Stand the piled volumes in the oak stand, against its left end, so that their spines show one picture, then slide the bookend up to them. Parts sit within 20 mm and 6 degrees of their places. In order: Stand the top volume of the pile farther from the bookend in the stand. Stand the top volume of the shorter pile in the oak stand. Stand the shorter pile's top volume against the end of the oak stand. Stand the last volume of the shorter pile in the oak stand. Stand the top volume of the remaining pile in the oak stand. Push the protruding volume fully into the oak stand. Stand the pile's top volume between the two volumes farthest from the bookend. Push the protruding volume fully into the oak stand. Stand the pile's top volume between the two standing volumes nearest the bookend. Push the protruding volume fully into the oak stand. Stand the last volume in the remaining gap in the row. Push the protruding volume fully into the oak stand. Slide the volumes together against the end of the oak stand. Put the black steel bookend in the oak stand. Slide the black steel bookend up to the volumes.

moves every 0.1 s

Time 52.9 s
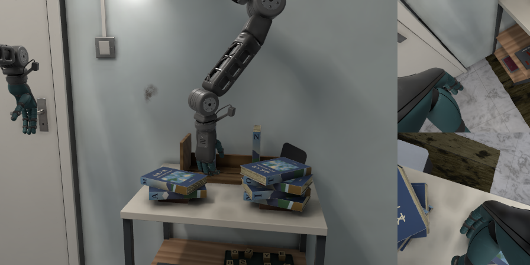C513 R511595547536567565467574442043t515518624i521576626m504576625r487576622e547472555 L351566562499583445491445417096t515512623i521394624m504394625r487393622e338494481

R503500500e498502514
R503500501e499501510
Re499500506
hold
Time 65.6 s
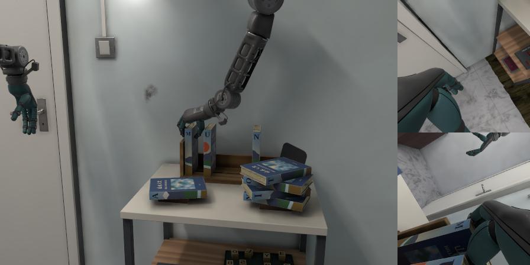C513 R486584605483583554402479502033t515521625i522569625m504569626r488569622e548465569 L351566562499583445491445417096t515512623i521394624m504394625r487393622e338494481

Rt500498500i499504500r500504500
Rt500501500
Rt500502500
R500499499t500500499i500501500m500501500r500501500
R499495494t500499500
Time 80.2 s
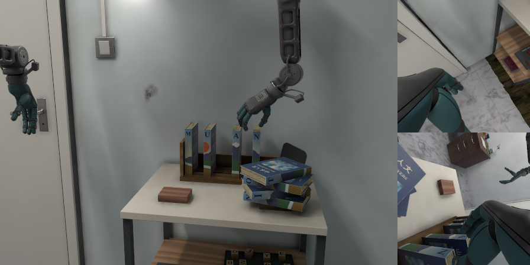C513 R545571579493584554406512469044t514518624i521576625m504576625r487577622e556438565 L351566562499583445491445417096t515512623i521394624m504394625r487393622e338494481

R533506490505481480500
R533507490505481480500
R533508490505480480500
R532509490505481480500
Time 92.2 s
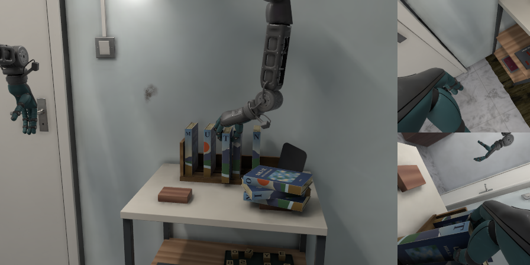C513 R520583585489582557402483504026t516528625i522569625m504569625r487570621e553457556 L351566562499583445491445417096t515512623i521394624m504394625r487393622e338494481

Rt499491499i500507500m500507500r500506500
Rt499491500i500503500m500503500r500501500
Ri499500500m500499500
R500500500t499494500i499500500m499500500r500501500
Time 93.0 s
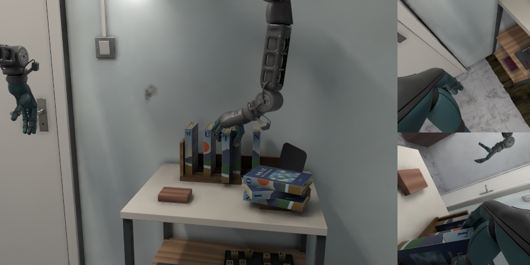C513 R520584580489582557401483504043t515516624i521574625m504574625r487575621e553457555 L351566562499583445491445417096t515512623i521394624m504394625r487393622e338494481

R495509467501501499500t500503500
R498515472503503497500
R502525480505505494500
R507534488507506492500
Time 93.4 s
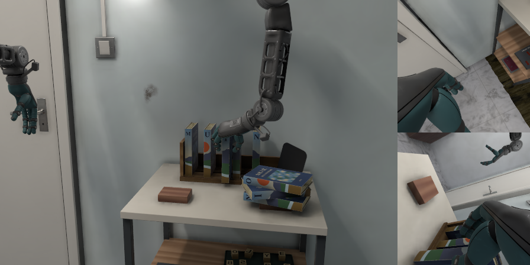C513 R519590568495580560401487508040t515519624i521574625m504574625r487575621e550464548 L351566562499583445491445417096t515512623i521394624m504394625r487393622e338494481

R509539494508507491500
R509538499508507491500
R509529506506505492500
R508519514504504495500
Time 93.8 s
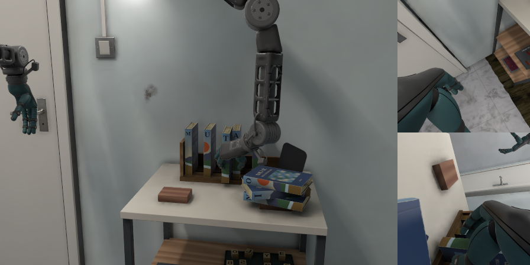C513 R523605568510572569401498516040t515519624i521574625m504574625r487575621e540480540 L351566562499583445491445417096t515512623i521394624m504394625r487393622e338494481

R508510521501502497500
R505505525
R505501524r500501500
R504501518
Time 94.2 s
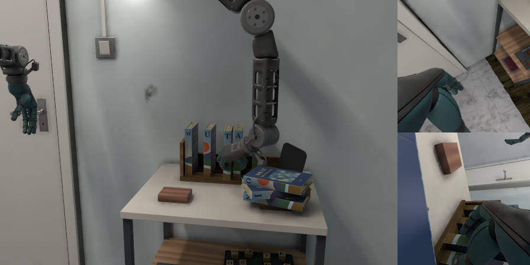C513 R526608578513571569402500518040t515519624i521574625m504574625r487574621e539482543 L351566562499583445491445417096t515512623i521394624m504394625r487393622e338494481

R502501511
R501501507
hold
hold
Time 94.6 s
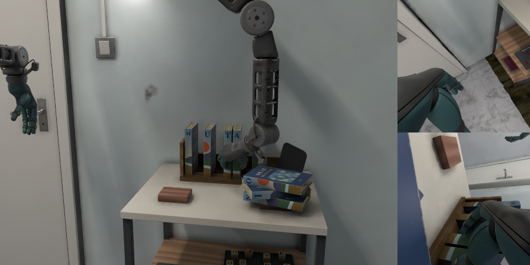C513 R526608580512571569402500517040t515519624i521574625m504574625r488575621e539483545 L351566562499583445491445417096t515512623i521394624m504394625r487393622e338494481

Rr500500501
hold
hold
Rr499501501
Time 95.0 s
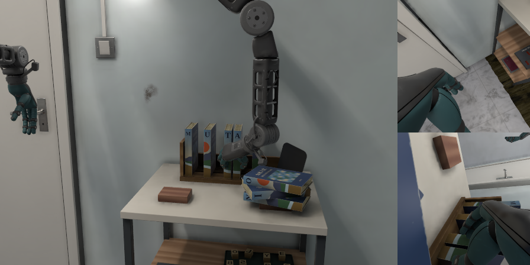C513 R526608580512571569401500517040t515519624i521574625m504574625r488574621e539483545 L351566562499583445491445417096t515512623i521394624m504394625r487393622e338494481

hold
hold
R500498501
R499494497
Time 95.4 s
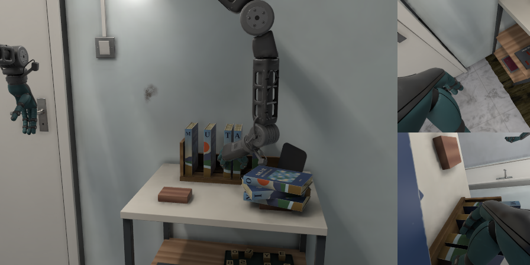C513 R526608580512571569401500517040t515519624i521574625m504574625r488575622e539482545 L351566562499583445491445417096t515512623i521394624m504394625r487393622e338494481

R502489490500499498500
R506484481499498496500t500499500i500502500m500502500r500501500
R515480475497495493500r500501499e518472494
R524477473496492489500m500501500
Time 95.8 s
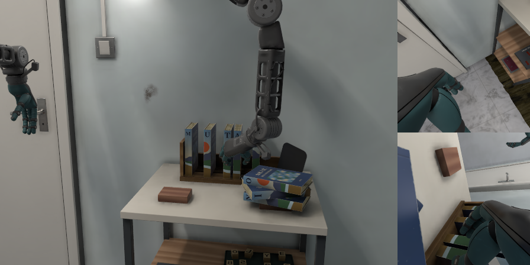C513 R529602573514572568401507514042t515519624i521575625m504576625r487576622e545474543 L351566562499583445491445417096t515512623i521394624m504394625r487393622e338494481

R533477472495489485500
R539479472494487483500
R544482472493486482500
R545485471493486481500
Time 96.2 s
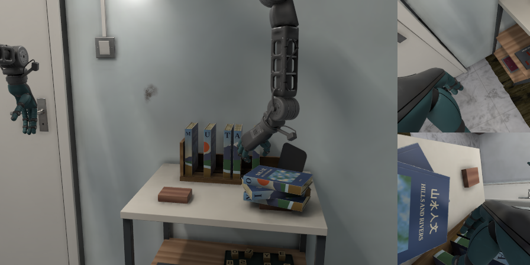C513 R543594563519573566404528497043t515518624i521576625m504576625r487576621e552459546 L351566562499583445491445417096t515512623i521394624m504394625r487393622e338494481

R546489470493485480500
R546493470493485480500
R547496470493486479500
R547497469493486479500
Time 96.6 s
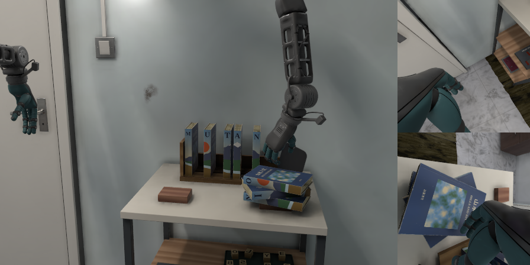C513 R566589548528572563422556471043t515518624i521576625m504576625r487576621e554453547 L351566562499583445491445417096t515512623i521394624m504394625r487393622e338494481

R547498469492485479500
R547498469492486479500
R543498472493487481500
R537498475494489484500
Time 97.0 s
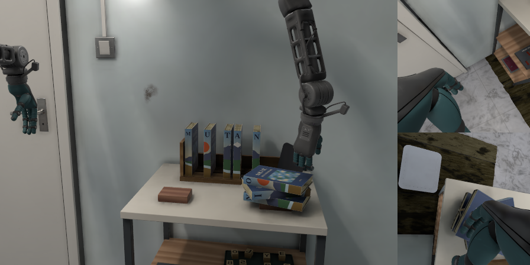C513 R586588535536569562450571450043t515518624i521576625m504576625r487576621e554454544 L351566562499583445491445417096t515512623i521394624m504394625r487393622e338494482

R528499482496492488500
R519499488497495492500
R509500494498497496500
R503500498
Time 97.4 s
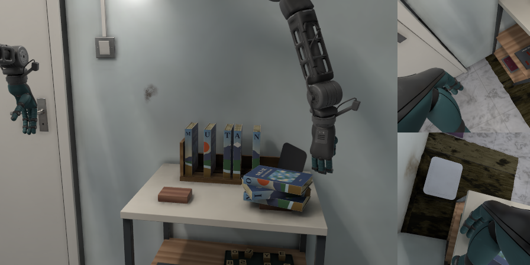C513 R595588529539567563465574443043t515518624i521576625m504576625r487576621e553456540 L351566562499583445491445417096t515512623i521394624m504394625r487393622e338494482

hold
R500500500
hold
R500500500
R498501499
R496502499
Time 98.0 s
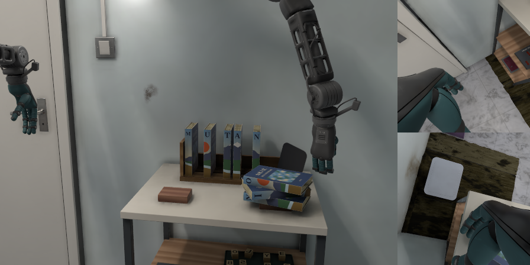C513 R595588529539567563465574443043t515518624i521576625m504576625r487576621e553456540 L351566562499583445491445417096t515512623i521394624m504394625r487393622e338494481

R495503498500501501500e500504504
R495504499e500507509
R497503500e499506511
Re499504511
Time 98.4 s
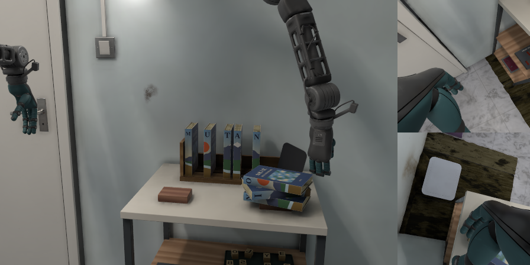C513 R593590528539568562463574443043t515518624i521576625m504576625r487576621e552458543 L351566562499583445491445417096t515512623i521394624m504394625r487393622e338494481

R502499500e500505510
R503498501e500504510
R504497500e500503509
R505497501501500499500e499502508
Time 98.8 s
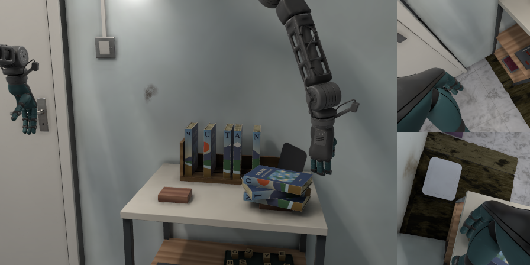C513 R594589529539568563464574443043t515518624i521576625m504576625r487576621e552460547 L351566562499583445491445417096t515512623i521394624m504394625r487393622e338494481

R504497501
R502498501
hold
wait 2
R500500499
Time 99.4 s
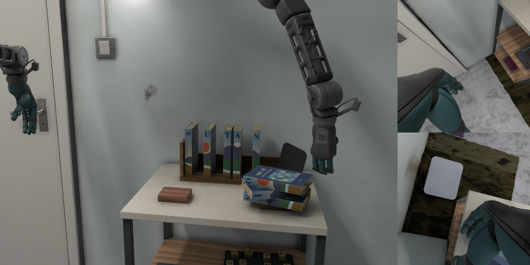C513 R595588529539567563464574444043t515518624i521576625m504576625r487576621e552460548 L351566562499583445491445417096t515512623i521394624m504394625r487393622e338494481

R499501499
R498502498e498504505
R497502497e498506507
R496502498500501501500e498505508
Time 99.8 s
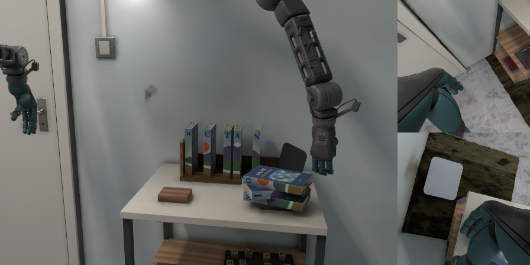C513 R595589528539567563464574444043t515518624i521576625m504576625r487576621e552461550 L351566562499583445491445417096t515512623i521394624m504394625r487393622e338494481

Re498505508
Re497506509
R501500501e497505509
R503499501500499499500e497504509
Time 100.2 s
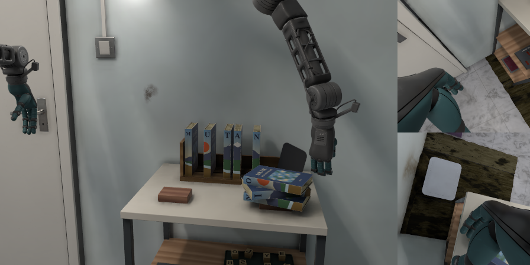C513 R594589528539567563463574444043t515518624i521576625m504576625r487576621e551464553 L351566562499583445491445417096t515512623i521394624m504394625r487393622e338494481

R504498502e498503508
R503498502e499501505
Re499500503
R501499500
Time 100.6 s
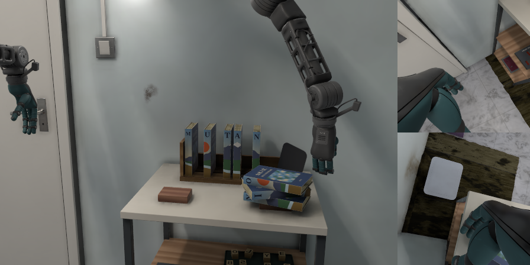C513 R595588529539567563464574443043t515518624i521576625m504576625r487576621e550465556 L351566562499583445491445417096t515512623i521394624m504394625r487393622e338494481

hold
hold
hold
R499506500
R499512500
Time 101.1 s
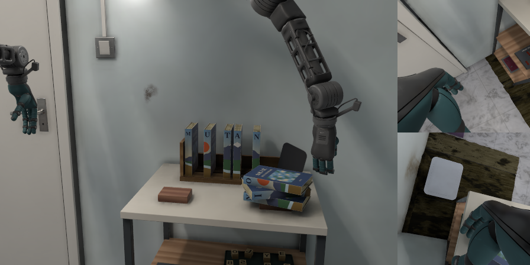C513 R596588529539567563464574443043t515518624i521576625m504576625r487576621e550465555 L351566562499583445491445417096t515512623i521394624m504394625r487393622e338494481

R497518501
R495521503500500499500
R491518505
R488511506
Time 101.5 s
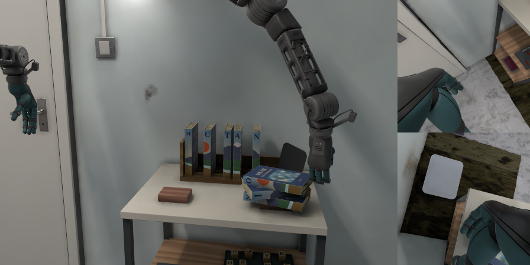C513 R593597530540567563465575443043t515518624i521576625m504576625r487576621e546472553 L351566562499583445491445417096t515512623i521394624m504394625r487393622e338494481

R488504506
R487500505
R486499505
R487499505
